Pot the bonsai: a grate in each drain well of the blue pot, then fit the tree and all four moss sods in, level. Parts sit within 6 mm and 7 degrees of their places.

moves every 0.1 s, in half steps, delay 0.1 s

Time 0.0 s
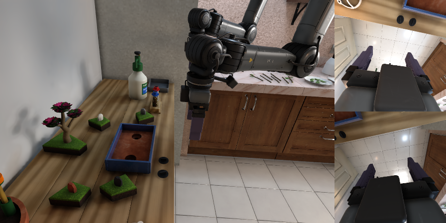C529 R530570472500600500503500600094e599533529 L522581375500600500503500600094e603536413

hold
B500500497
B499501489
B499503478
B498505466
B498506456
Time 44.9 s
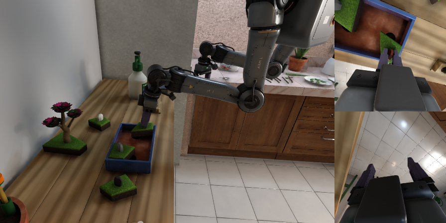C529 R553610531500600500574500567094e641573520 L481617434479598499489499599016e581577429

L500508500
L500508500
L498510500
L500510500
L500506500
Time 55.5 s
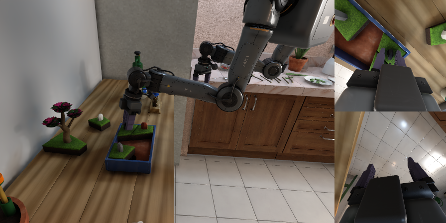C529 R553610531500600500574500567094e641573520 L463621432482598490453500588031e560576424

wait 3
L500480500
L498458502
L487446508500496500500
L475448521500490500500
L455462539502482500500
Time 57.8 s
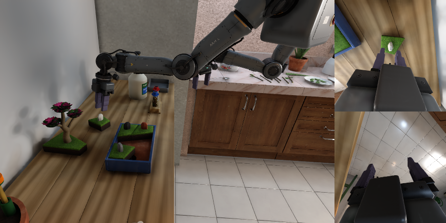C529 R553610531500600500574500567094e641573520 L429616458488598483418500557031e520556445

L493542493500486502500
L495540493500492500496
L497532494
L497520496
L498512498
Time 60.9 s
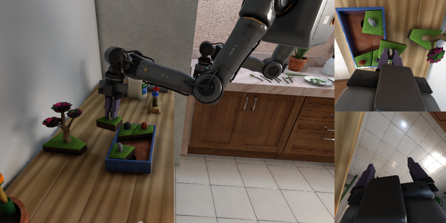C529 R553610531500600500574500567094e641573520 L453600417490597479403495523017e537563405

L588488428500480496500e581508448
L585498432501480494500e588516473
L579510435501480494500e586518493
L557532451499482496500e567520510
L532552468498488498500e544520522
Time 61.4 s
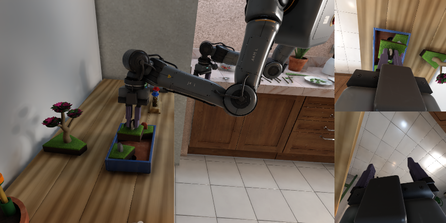C529 R553610531500600500574500567094e641573520 L476598398497598480400498505017e559566394

L514556486500494498500e523516525
L505544495e509512523
L500524498e504506513
hold
L498500500
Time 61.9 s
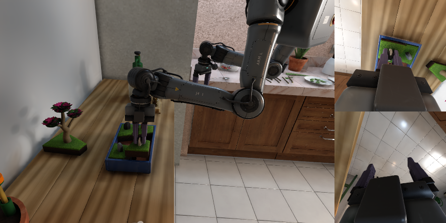C529 R553610531500600500574500567094e641573520 L481610393500598479400500499017e566570400

hold
hold
L498502500500498500500
L498506502
L498510502
L500510502
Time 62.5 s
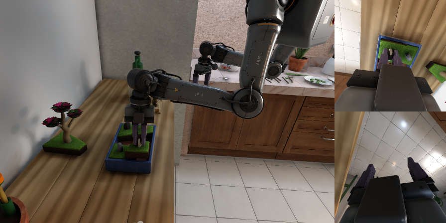C529 R553610531500600500574500567094e641573520 L480611393500598479400500498017e566570400

L500510500
L500510500
L500510500
L500510500
L500510500
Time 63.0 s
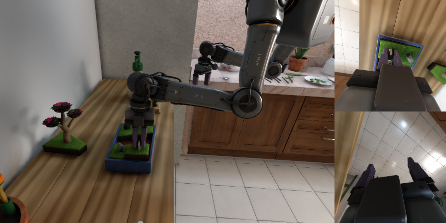C529 R553610531500600500574500567094e641573520 L480614394500598479400500498017e566571402

L498510500
L498510500
L500510500
L500510500
L500510500
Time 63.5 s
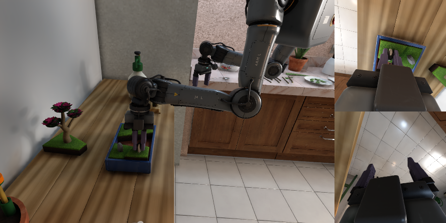C529 R553610531500600500574500567094e641573520 L480618394500598479400500498017e566572404

L500510500
L500510500
L500508500
hold
hold
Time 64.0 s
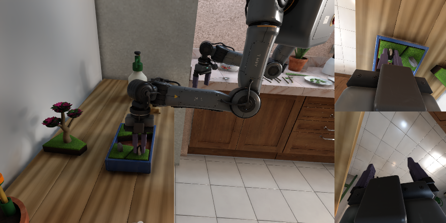C529 R553610531500600500574500567094e641573520 L480621394500598479400500498017e566572406

L500502500500500500514
hold
hold
hold
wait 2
L500496498
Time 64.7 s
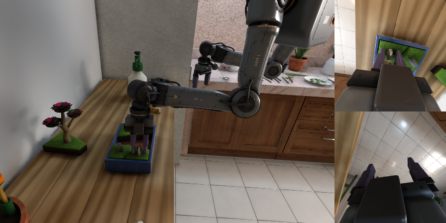C529 R553610531500600500574500567094e641573520 L480621394500598479400500498031e566572407

L500484498
L498468500
L498450500
L500440500
L500446500
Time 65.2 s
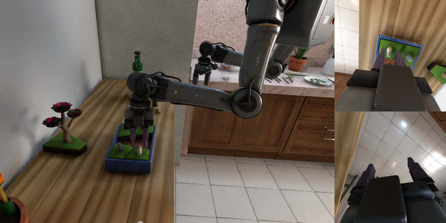C529 R553610531500600500574500567094e641573520 L480612394500598479400499498031e566571402

L500462500
L502482500500500498500
hold
L500500500
hold
B500500498
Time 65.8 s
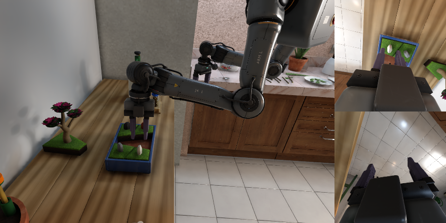C529 R553610531500600500574500567094e641573520 L481605394501598479400500498031e564568397

B498500486
B495500469
B492499453
B490499445
B490499445
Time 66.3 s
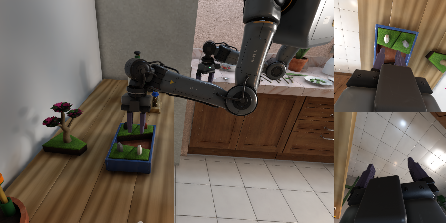C529 R560610536500600500579500561094e647573518 L476605405499598479400500506031e560568401

B492500455
B495500470
hold
hold
hold
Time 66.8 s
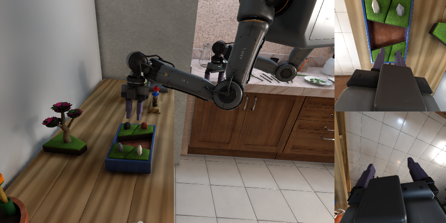C529 R573610542500600500587500549094e656573512 L471605425496598479402500521031e554568409

hold
hold
L500478500500502500500
L496454500498506502500
L481440494489524507500
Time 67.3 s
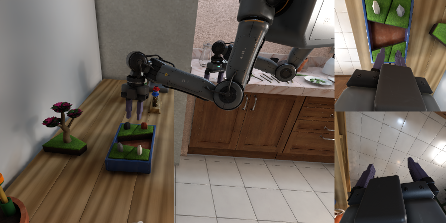C529 R573610542500600500587500549094e656573512 L471603424496598480402500521031e553568408

L469436490481544510500
L461440491476558511500
L453446492476564513500
L451450492478568515500
L450448496480568518500
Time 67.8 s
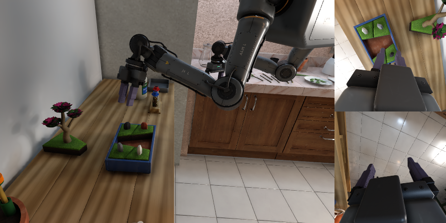C529 R572610542500600500587500549094e656573512 L462587422476592469420499559031e550563401

L452448498483568522500
L452444500487568523500
L457438503491560521500
L465434504494548519500
L480442501495528511500
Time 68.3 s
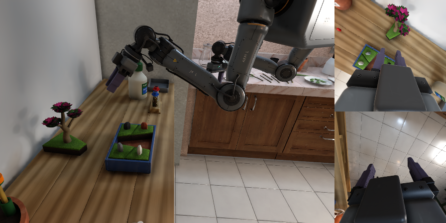C529 R573610542500600500587500549094e656573512 L449571421443580483471499596031e557573421

L492454499497512506500
L499474496
L500492500
hold
hold
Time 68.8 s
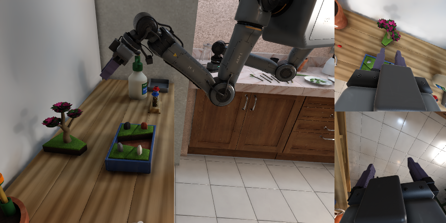C529 R572610542500600500587500549094e656573512 L447561422436576490484500599031e553574433

hold
L500500502
L497498506498502500500
L493496511
L488494517498504500500
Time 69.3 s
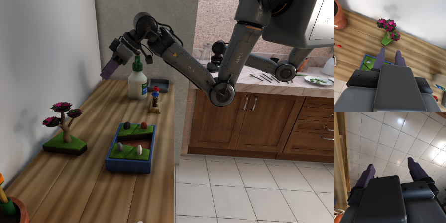C529 R572610542500600500587500549094e656573512 L446561422436576490485500599031e552574432

L485492522496506500500e485496494
L482490530494506499500e483494490
L481490536492506499500e480492485
L481490540492508499500e478490485
L480490544490510499500e474488485
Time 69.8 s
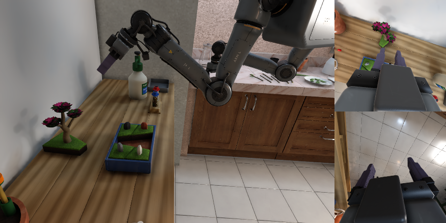C529 R572610542500600500587500549094e656573512 L442559429436576489489505599031e548573428

L480490548486510498500e472486484
L482492550484510498500e468484482
L483496552484510500500e466482480
L485500555482510500500e464480479
L487504553478510499500e463476477
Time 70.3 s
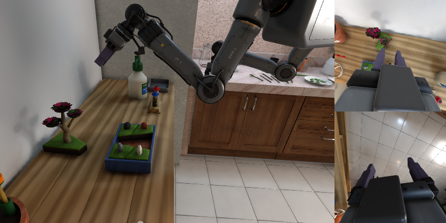C529 R572610542500600500587500549094e656573512 L437557443436575484498519598031e540568422

L490508547476510501500e463472477
L495514544474510501500e463470477
L497518538469510502500e459466477
L498520530467510504500e457464476
L497522522465510506500e456460478
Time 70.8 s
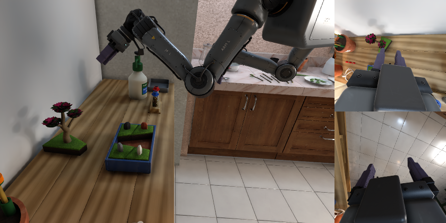C529 R572610542500600500587500549094e656573512 L435560455433569472507543590031e529560415

L498522516463512509500e454454480
L497518510458514511500e452446482
L494512503456516515500e449442488
L487500504454520516500e446438497
L483484510456520517500e449440508
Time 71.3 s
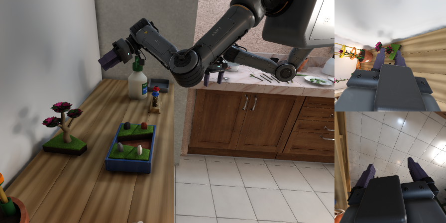C529 R572610542500600500587500549094e656573512 L434565459423547457510575565031e515545409

L480472516460518517500e454442514
L477462519462516517500
L478454517462512515500
L477450509464510518500
L476448501466508518500e469438508
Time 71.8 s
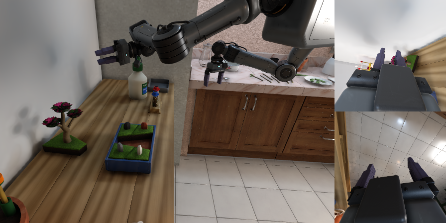C529 R572610542500600500587500549094e656573512 L428556463411516458504596529031e502529412

L473448493470506516500e471430502
L474454485478504511500e477424493
L474464479489506505500e484418484
L477480475500508496500e491412475
L481496473510510487500e501406464
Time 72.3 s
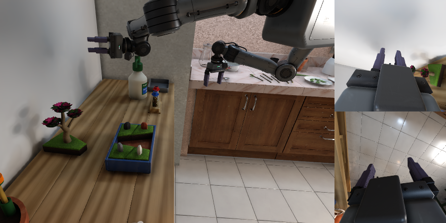C529 R572610542500600500587500549094e656573512 L421544460407495463492600506031e495509412

L487508474518516482500e511402461
L495516477523520477500e519406458
L503520476526520473500e528414451
L509522475526520473500e540418453
L516522472530522473500e545424449
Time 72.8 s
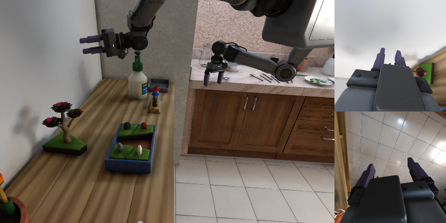C529 R572610542500600500587500549094e656573512 L418545453404516478511597522031e499484401

L520520468534520472500e551434448
L521518462535516474500e552446452
L519516460535510476500e550460458
L515516460537506476500e547472460
L513518457537502476500e545482461
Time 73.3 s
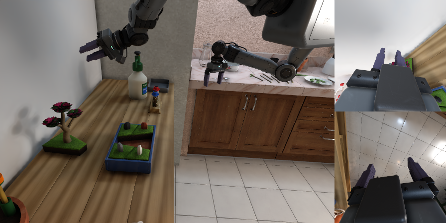C529 R572610542500600500587500549094e656573512 L423551444409542502538580547031e512468388

L514520455537498476500e543490465
L516522456537496476500e540496467
L518522456535494476500e536498470
L519522458531492478500e532502474
L519522462529492477500e529506477
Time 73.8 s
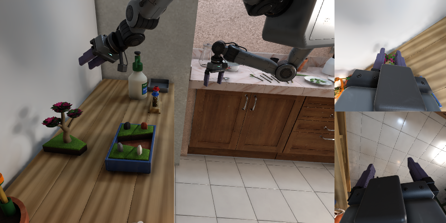C529 R572610542500600500587500549094e656573512 L428556431420557518551549571031e524465378

L520520466529492479500e529508477
L520518468527492481500e525506481
L520518472522492483500e522508483
L519516476520494484500
L519512480518494486500
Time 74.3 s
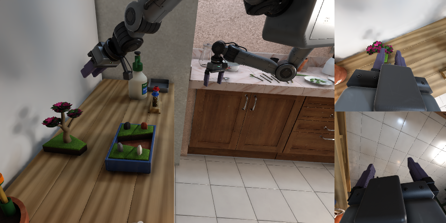C529 R572610542500600500587500549094e656573512 L433562422430566528551518584031e531467372

L516510486516494488500
L511510489511496489500
L509508491509498493500
L507504493505498495500
hold
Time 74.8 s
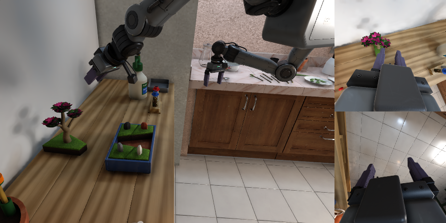C529 R572610542500600500587500549094e656573512 L437565418436568534548501588031e535468370

hold
hold
hold
R500502500 L500502500
R500508500e500510500 L500510500e502514496
R500520500e500520500 L500520500e504526497
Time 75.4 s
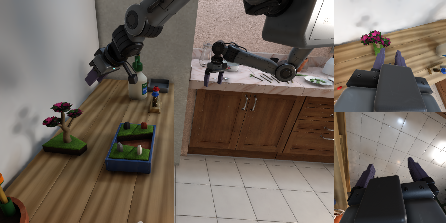C529 R572610542500600500587500549094e656573512 L438565418436569534548500588031e535468370

R500530500e500532500 L500528500502500500500e502532498
R500538500e500538500 L500538500e500538500
R500546500e502542498 L500548500e498544500
R500552500e502542498 L500552500e496546501
R500546500e502542500 L500546500e498544500
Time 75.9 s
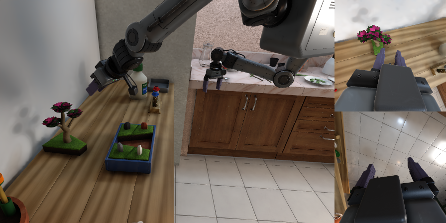C529 R572621542500600500587500549094e656582512 L438576418436569535548500588031e535477370

R500540500e500540500 L500540500e502540500
R500540500e500540500 L500538500e500540500
R500540500e500540500 L500540500e500540500
R500542500e500540500 L500542500e500540500
R500540500e500540500 L500540500e500540500
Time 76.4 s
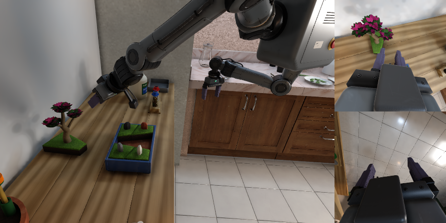C529 R572633542500600500587500549094e656593512 L437588418436569535548500588031e534489370

R500540500e500540500 L500540500e500540500
R500538500e500540500 L500538500e502538500
R500538500e500540500 L500538500e502540500
R500538500e500540500 L500540500e502540500
R500540500e500540500 L500540500e500540500
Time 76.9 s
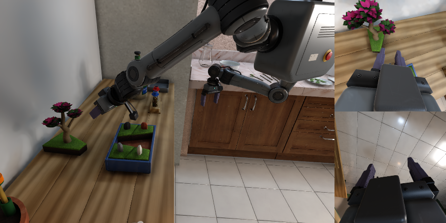C529 R572644542500600500587500549094e656604512 L437599418436569535548500588031e534500370

R500538500e500540500 L500538500e500538500
R500540500e500540500 L500538500e500538500
R500538500e500540500 L502538500e502538500
R500540500e500540500 L502540500e500540500
R500540500e500540500 L500540500e500540500
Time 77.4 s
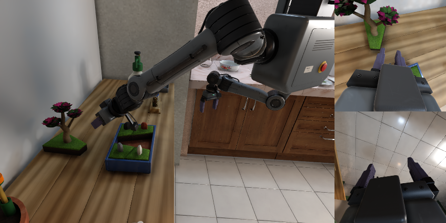C529 R572655542500600500587500549094e656616512 L438610418436569535548500588031e534511370

R500534500e500540500 L500536500e502538500
R500524500e498538502 L500526500e506532499
R500514500e498524502 L500514500e504520499
hold
L498500500
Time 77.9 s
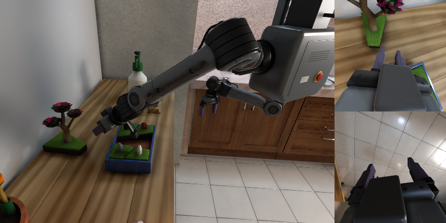C529 R573662542500600500587500549094e656626512 L438617418436569535548500588031e535520370

hold
L500502500
hold
L492500497500496500500
L473496489500490500500
L450492478500480502512
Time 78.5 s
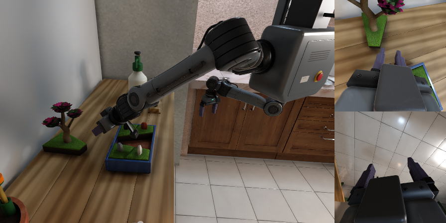C529 R573662542500600500587500549094e656625512 L437617418436569534546500589031e535520370

L434492465500468502500
L430496467500466502500
L441508485500480502500
L460514499500494502500
L482510502
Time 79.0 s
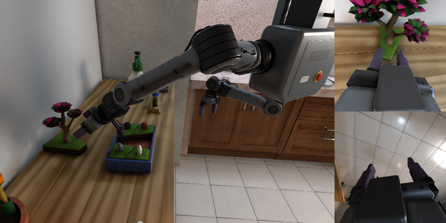C529 R572662542500600500587500549094e656625512 L421616411429568519526500597043e527525373

hold
hold
L500500500
hold
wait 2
L481512504
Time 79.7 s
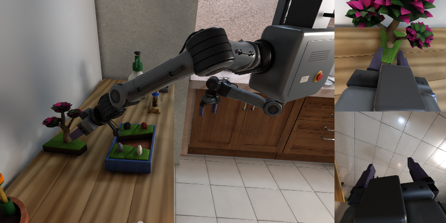C529 R572662542500600500587500549094e656625512 L418617411429567518525500597043e525526374

L463524509
L454530514502500502500
L454530512
L465524510
L475516507
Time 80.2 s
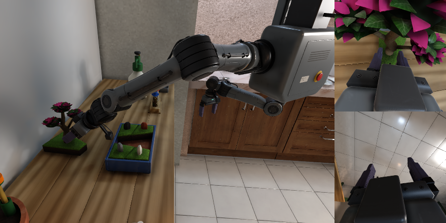C529 R572662542500600500587500549094e656625512 L409623414428567519525500597043e517532379

L487508504
hold
hold
L500500498500500500460
L500500500500500500460
L500500500500500500460
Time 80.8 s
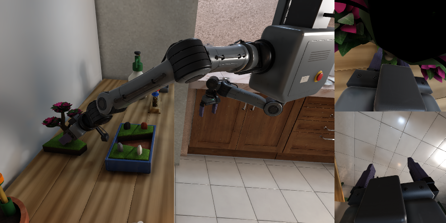C529 R573662542500600500587500549094e656625512 L406626414428567519525500597043e514534381

L500500500500500500464
hold
hold
hold
hold
L502482502500502498500
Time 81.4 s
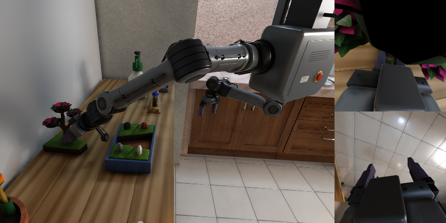C529 R572662542500600500587500549094e656625512 L406625414428567518525501597027e514534381

L504464500502506498500
L512450498502516500500
L529446498500530502500
L540452499500540502500
L546462500502548500500
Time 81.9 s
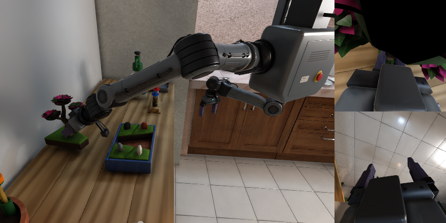C529 R572662542500600500587500549094e656625512 L410617414432567528538500593027e519529378

L546468500502552500500
L546472500502554502500
L544474500502554502500
L545474498500554500500
L545474498500554500500
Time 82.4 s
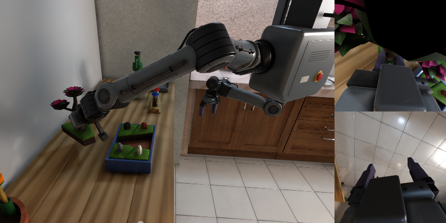C529 R573662542500600500587500549094e656625512 L423608415453567557577499564027e525524375

L542472499502556502500
L542474499502556502500
L543476497502556500500
L543478497502558500500
R498500500 L543480497502558500500
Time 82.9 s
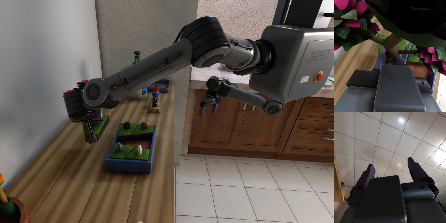C529 R573662542500600500587500549094e656625512 L435602414488566574599499517026e521522378

L545482498500556500500
L547482496500556500500
L547486496502556500500
L547488496502558500500
L547490496502558500500
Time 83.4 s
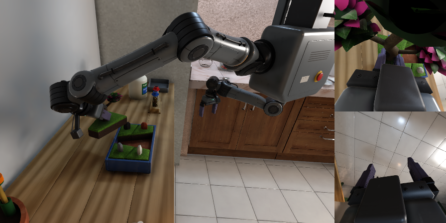C529 R572662542500600500587500549094e656625512 L448597414527566570593500464026e513520387

L547490496502556500500
L547494498502556500500
L547496498500556502500
L544498500500556500500e479486542
L542498501502556500500e478486546
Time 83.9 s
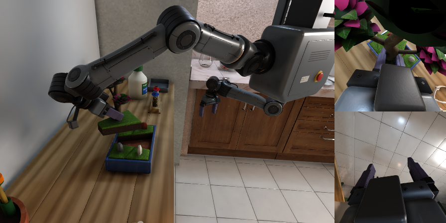C529 R573662542500600500587500549094e656625512 L461596413559566546561502421026e506516397

L542506503502556500500e475486555
L539514507500552500500e472490565
L531528508500542500500
L521538507500532500500
L512540503500518500500
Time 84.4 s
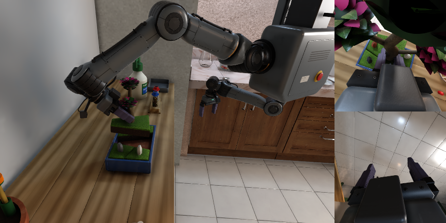C529 R572662542500600500587500549094e656625512 L472599414573567513515502401026e499514414

L504534500500506500500
L500518498
hold
L498498500
L498498500500500498500
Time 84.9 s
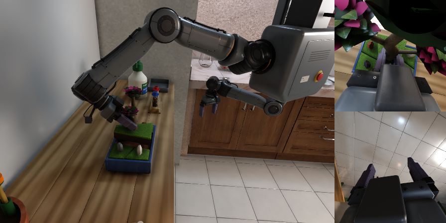C529 R573662542500600500587500549094e656625512 L474607415574567507507503400026e495518420

hold
hold
hold
L500498498499504494500
L500498498499506490500
